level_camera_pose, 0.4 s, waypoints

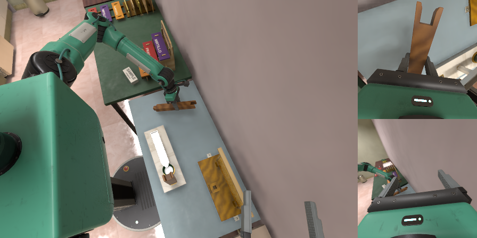R 182 393 -11, 17 7 98, 99 -1 -17, 110. L -46 870 482, 25 94 -25, -21 -20 -96, 40. Camera 984, -4 91 41, 100 5 0
R545598247517507598599499483110 L488718371525594475479480404040

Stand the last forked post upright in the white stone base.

L480705361543574448449472418030
